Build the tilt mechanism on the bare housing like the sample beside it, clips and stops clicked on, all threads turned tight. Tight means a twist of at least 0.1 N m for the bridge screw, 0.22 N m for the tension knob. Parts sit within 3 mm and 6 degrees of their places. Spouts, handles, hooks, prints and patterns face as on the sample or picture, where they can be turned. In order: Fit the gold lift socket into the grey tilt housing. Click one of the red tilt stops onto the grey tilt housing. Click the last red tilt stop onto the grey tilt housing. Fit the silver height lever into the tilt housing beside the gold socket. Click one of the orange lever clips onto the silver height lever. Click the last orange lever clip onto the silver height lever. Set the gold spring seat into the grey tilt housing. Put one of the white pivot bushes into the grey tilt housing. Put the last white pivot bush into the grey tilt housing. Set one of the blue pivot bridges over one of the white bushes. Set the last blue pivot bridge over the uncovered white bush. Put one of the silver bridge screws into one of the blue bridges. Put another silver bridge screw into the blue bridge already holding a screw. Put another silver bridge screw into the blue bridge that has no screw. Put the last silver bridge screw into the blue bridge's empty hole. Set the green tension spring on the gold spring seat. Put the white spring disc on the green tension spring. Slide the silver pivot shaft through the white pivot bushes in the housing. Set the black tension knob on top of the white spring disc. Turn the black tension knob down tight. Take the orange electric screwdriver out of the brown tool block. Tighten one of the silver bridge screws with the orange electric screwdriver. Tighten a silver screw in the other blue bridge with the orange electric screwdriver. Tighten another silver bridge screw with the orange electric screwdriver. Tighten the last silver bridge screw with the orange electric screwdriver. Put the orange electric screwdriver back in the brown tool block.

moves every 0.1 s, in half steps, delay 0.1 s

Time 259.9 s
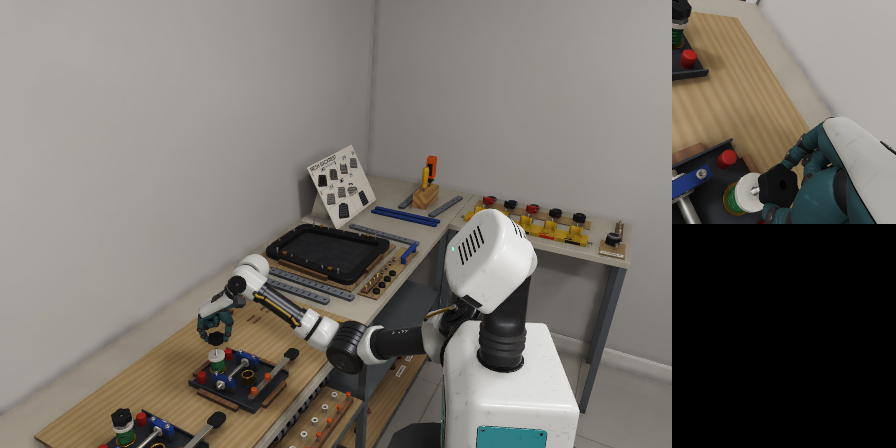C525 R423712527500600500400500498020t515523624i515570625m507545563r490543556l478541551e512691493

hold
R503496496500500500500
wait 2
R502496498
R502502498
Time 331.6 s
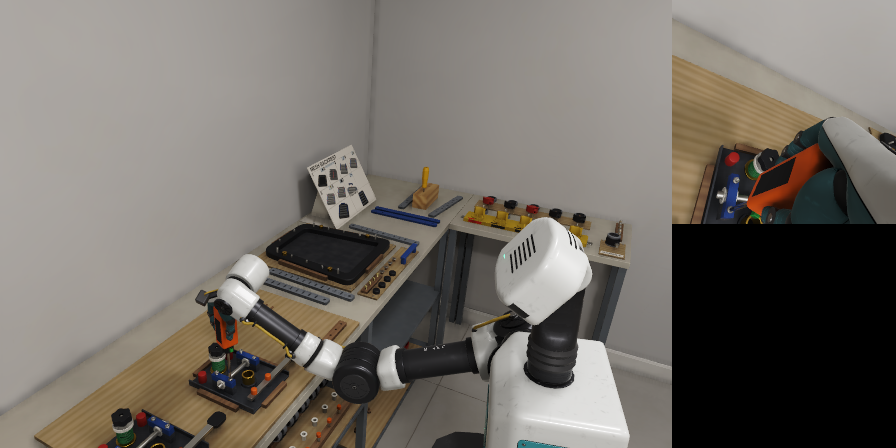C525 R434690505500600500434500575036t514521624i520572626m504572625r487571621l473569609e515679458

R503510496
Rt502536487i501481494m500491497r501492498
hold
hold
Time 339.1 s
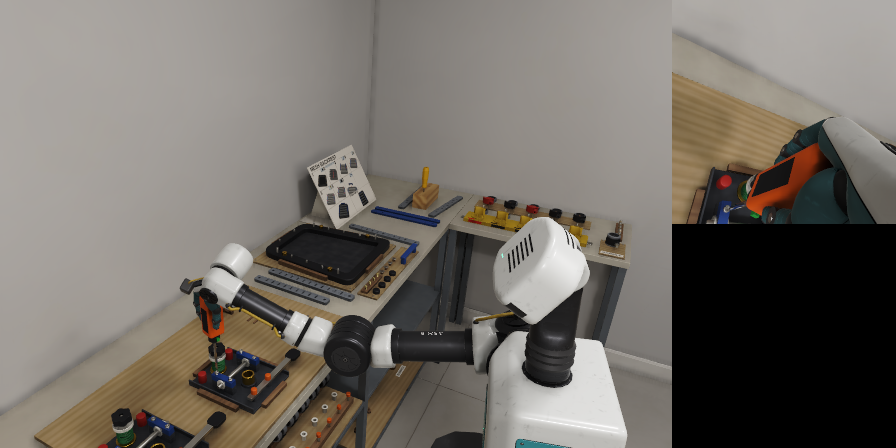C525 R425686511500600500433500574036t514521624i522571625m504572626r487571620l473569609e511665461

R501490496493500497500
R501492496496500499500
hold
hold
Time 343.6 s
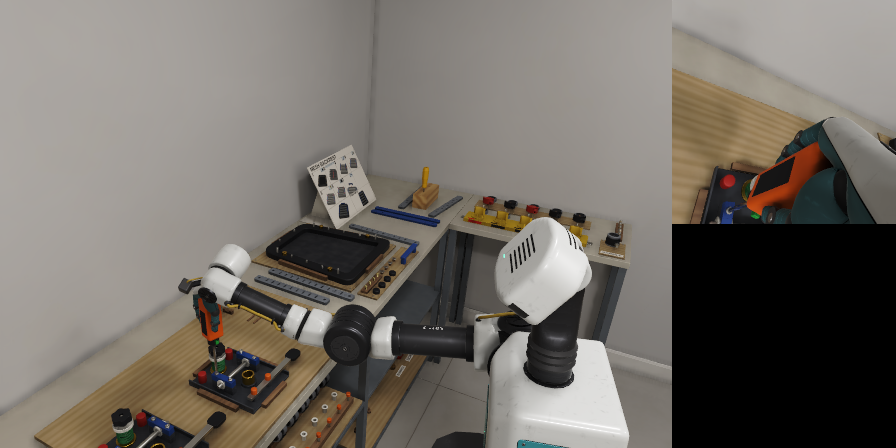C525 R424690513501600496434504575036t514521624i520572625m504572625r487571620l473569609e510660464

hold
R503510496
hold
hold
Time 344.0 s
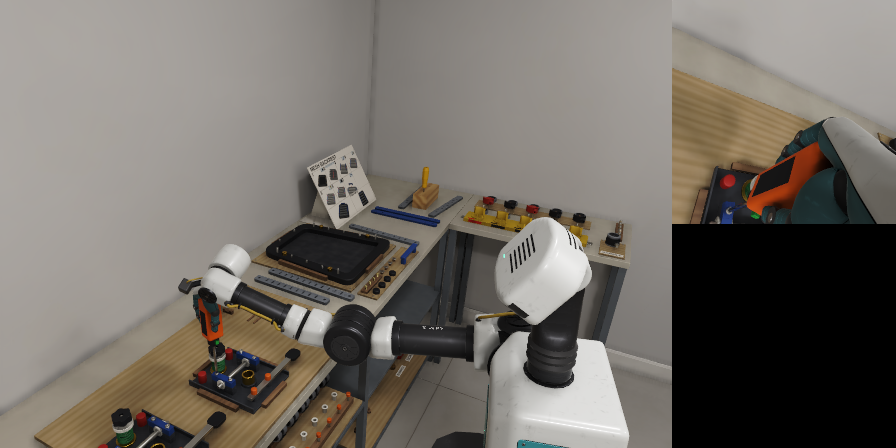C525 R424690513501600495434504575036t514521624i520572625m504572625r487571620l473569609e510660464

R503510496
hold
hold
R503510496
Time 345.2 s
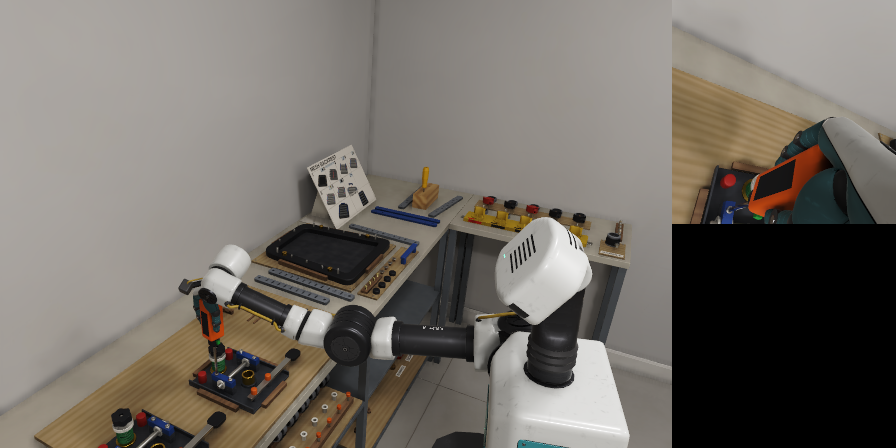C525 R424690513501600496433504574036t508520624i520569625m504573625r487573620l473569609e510660464

Rt515539487i500488497m499489497
Rt522541487i499493498
R502510498t524541487
Rt525541486
Rt526541486
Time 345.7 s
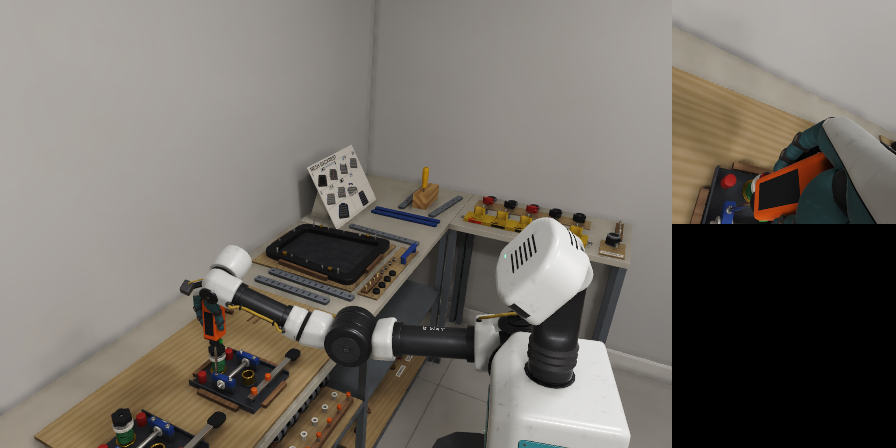C525 R424690512501600496432504573035t501518623i521565624m505572625r488574620l473569609e510661464

Rt527542486
hold
Rt527542485i499491498r500492498
hold
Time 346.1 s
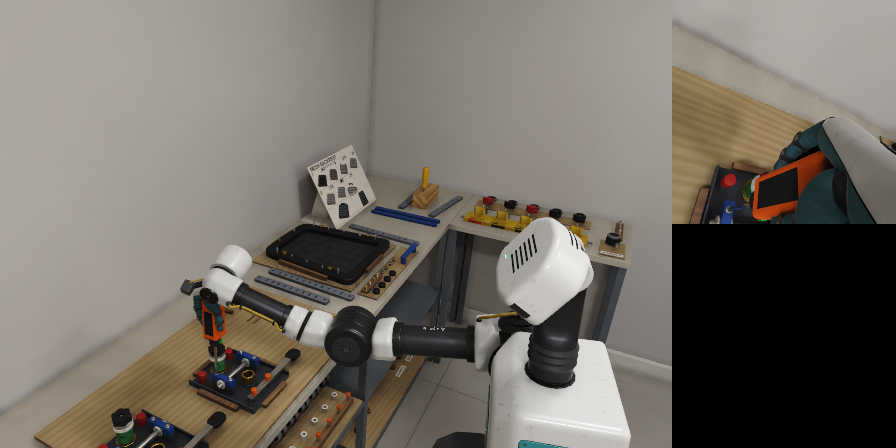C525 R424690513501600496432504573036t503518623i521566624m505572625r488574620l473569609e510661464

R500506498
R500502498
R501498496
R501492496500504500500
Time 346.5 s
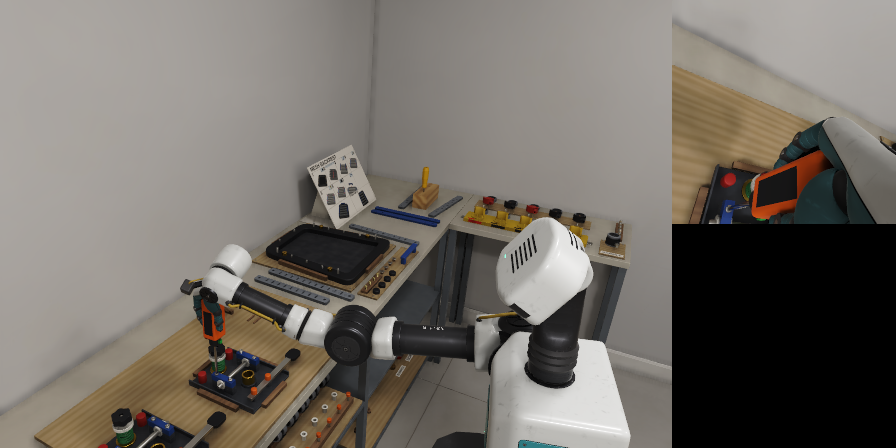C525 R424690513502600496432505573036t505518624i521567625m505572625r487574620l473569609e510660464

R499490496500490500500
R499488494500476500500
R500488492500466500500t523541484i499488496m499489496
R500488492500464502500
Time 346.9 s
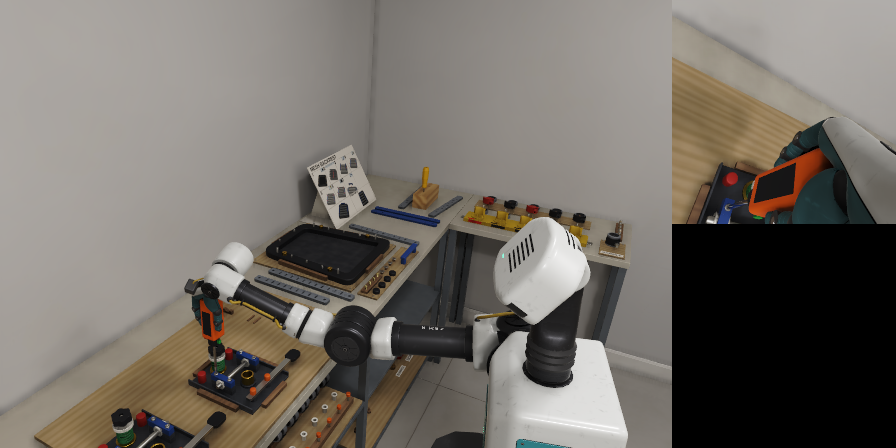C525 R424690513503600496423505564037t511519624i521569625m504573625r487572620l473569609e511661465

R498488489500464502500t518540484i498484495
R500488490500462502500
R500486490500462500500t513538485i499481495r500495499
R500486492500462500500
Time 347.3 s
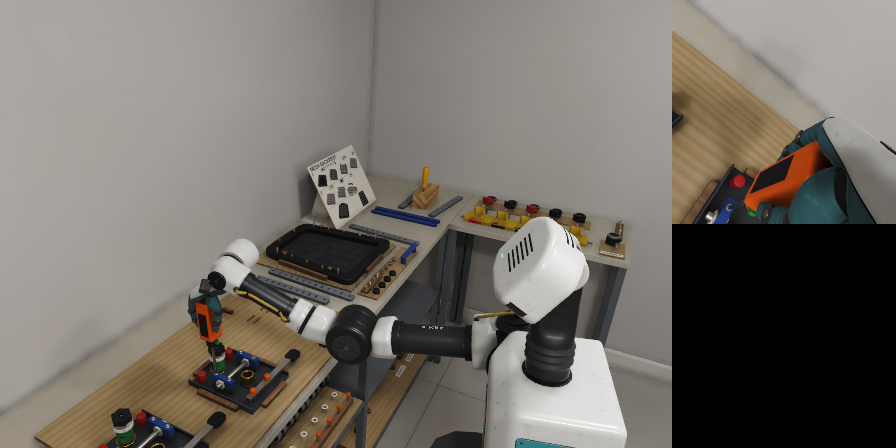C525 R424690512504600496410505544036t520522624i520572625m503572625r487569619l473569609e512662467

R502486490500462500500t508535486m500490497
R504486491500464502500t504534487i500478494r501497500
R503484493500476502500t500534487m501492498r501497500
Rt497534487r501501502
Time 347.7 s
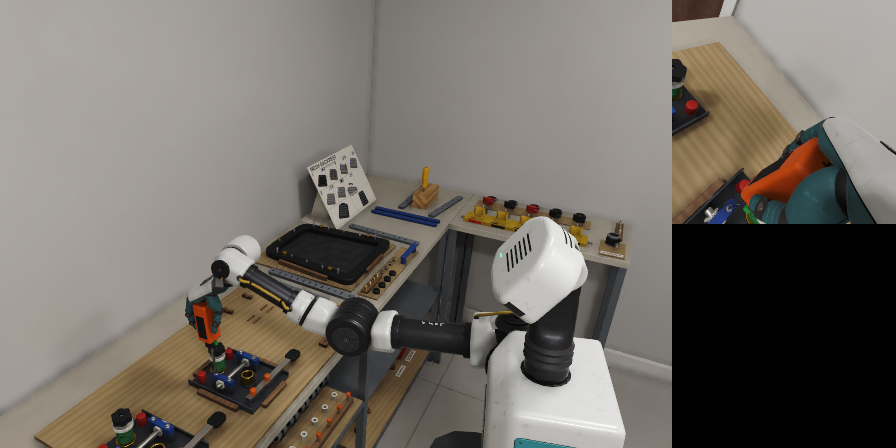C525 R423690511505600498402505519033t529524624i519573626m502569624r487565619l473569609e512660470

Rt494534488i501477494m501494498r500501502
R505500497t493534488r500500501
Rt492534487m501493497r500498500
Rt492534487r501497499
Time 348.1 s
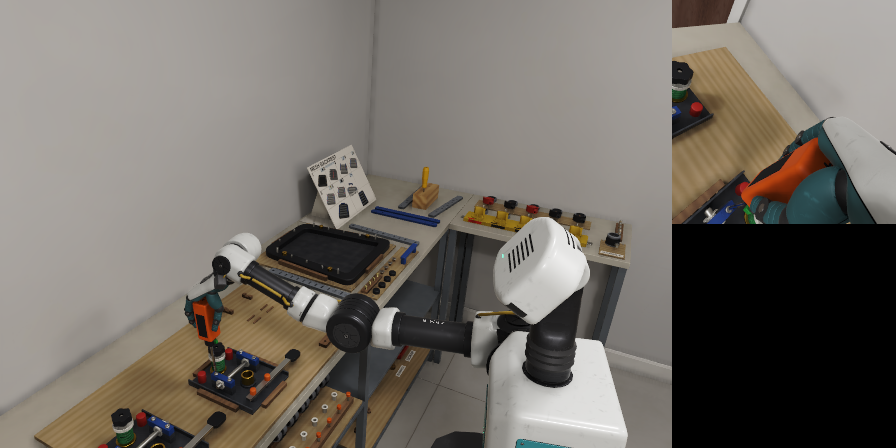C525 R423688511504600497401505515033t527523624i519573625m503569625r488566621l473569609e512658471

hold
R505488497t492535487
R505478497
R507470505502506500500t492535487i501478494
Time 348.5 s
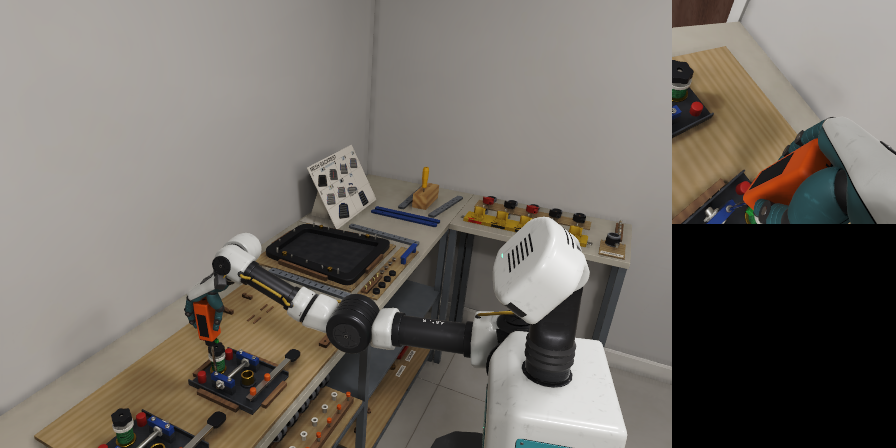C525 R423688511504600497401505515035t523522624i519573626m503571625r488568621l473569609e512658471

R515472517502518500500
R525482529502530500500
R530492536502536502500
R531494541502540502500t495535486i501479494r501494498
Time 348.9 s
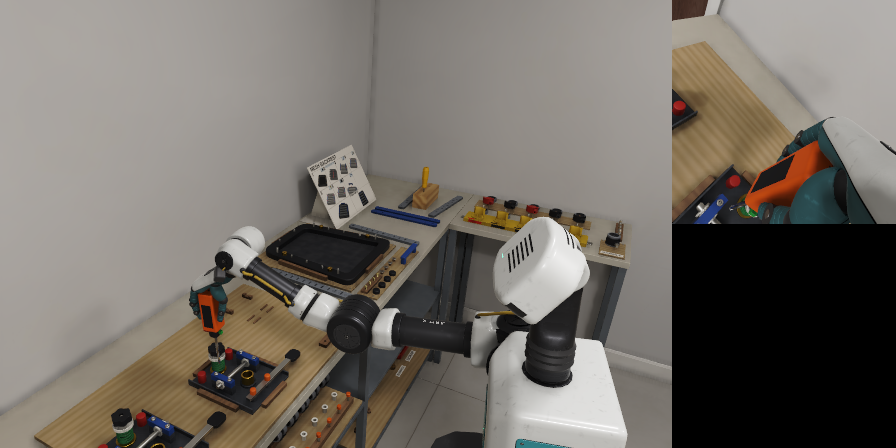C525 R426685515504600498404504528036t519522625i519573626m503572625r488570621l473569609e513659471

R529494540504540503500
R529494540504540501500
R531494543504538501500
R532496545502538500500i500482495
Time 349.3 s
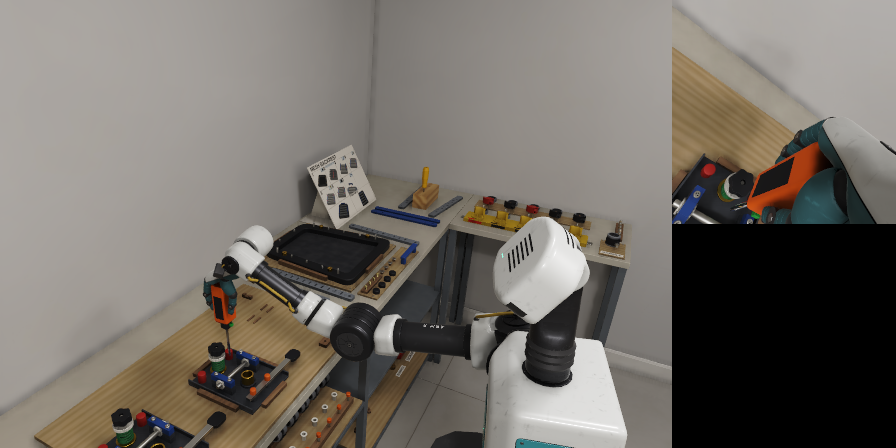C525 R431685524502600499415502552036t514521624i521571625m504572625r488572621l473569609e514665473

R532496545504538503500
R526498536504534503500
R518498522502526500500
R510498510502516500500
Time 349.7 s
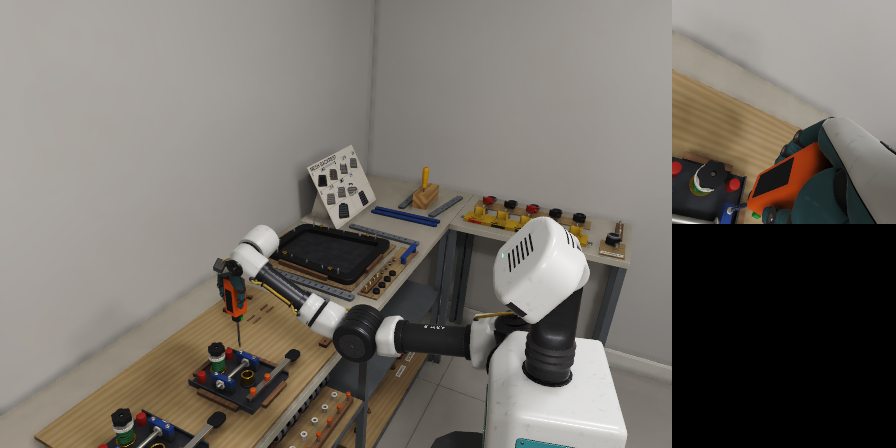C525 R436685532500600500430500571036t514521624i521571625m504573625r488572621l473569609e516667475

R506496501502508500500
hold
hold
Rt501536487i499482495r500493498
R501494496
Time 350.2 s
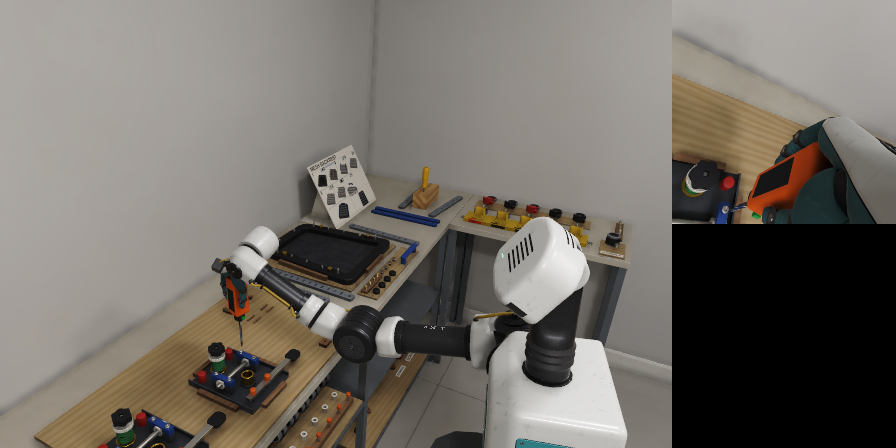C525 R437686533500600501433500575036t514521624i521571625m504573625r488572621l473569609e516668475

R501498494
R499502494500500500500
R500506492
R499506494
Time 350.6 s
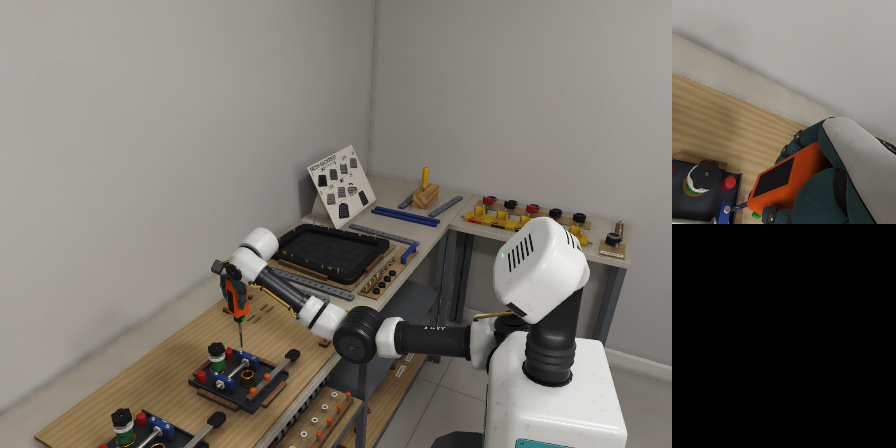C525 R437687533500600500433500575036t514521624i521571625m504573625r488572621l473569609e516668474

R501504494
R503502496
Rt502536487m500489497
hold
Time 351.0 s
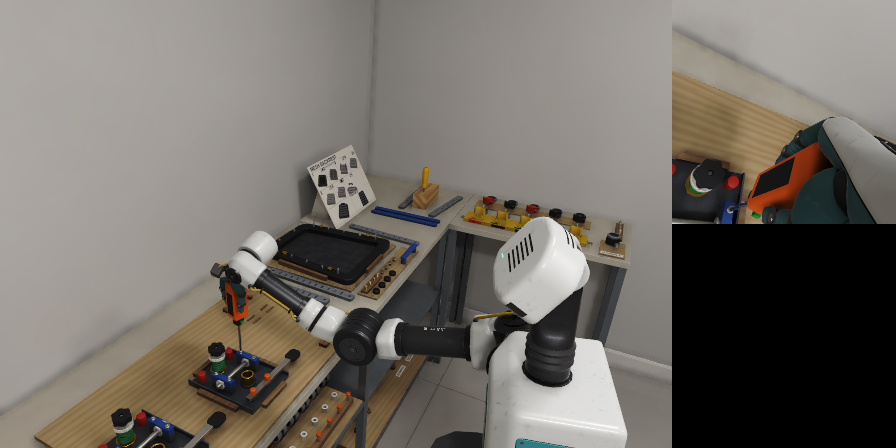C525 R436688532500600500433500575036t514521624i521571625m504573625r488572621l473569609e516669474

hold
R498498498
R494498497
R497498493
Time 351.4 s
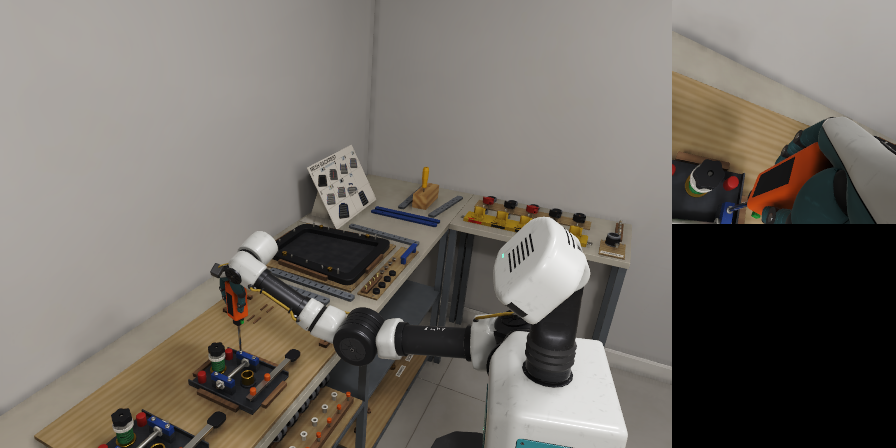C525 R436688532500600500433500575036t514521624i521571625m503573625r487572621l473569609e516669474

R502498492
R506498491
R507498493
R509498498
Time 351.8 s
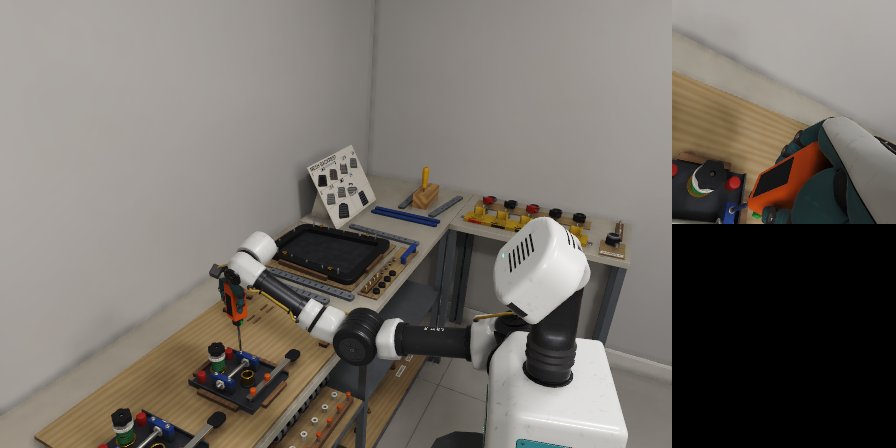C525 R436688532500600500433500575036t514521624i521571625m503573625r487572621l473569609e516669474

R508498502
R506498503
R504498503
R500498502
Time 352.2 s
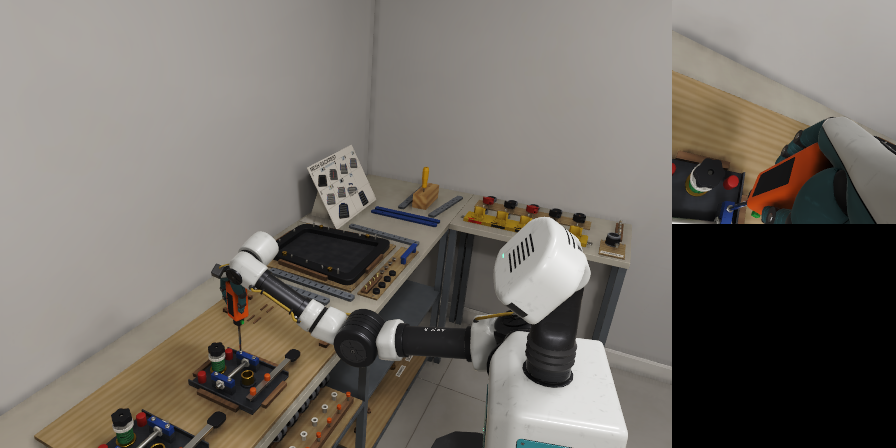C525 R437688532500600501433499575036t514521624i521572625m503573625r487572621l473569609e516670474

R496498501
R494498497
R495498495
R501498494
